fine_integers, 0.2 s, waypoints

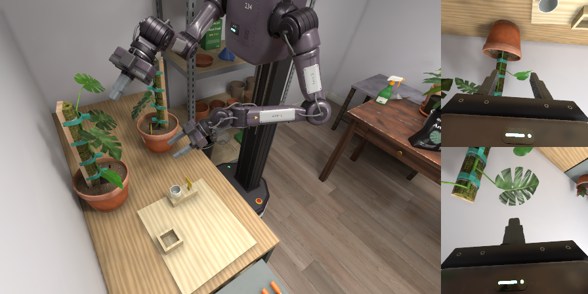R 683 171 1305, 74 29 -61, -52 81 -26, 0. L 526 176 1039, 84 -15 -51, 14 99 -7, 62. Base. Camera 780 789 1665, -45 -58 -68, -83 55 8
68303,17091,130485,-7591,20929,222,0,52587,17575,103888,1100,21095,-1546,6177,0,0,0

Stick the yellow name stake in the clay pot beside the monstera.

64326,17313,127229,-6412,21670,-227,32,49523,18957,100087,706,20894,-1175,6177,-8,1,1
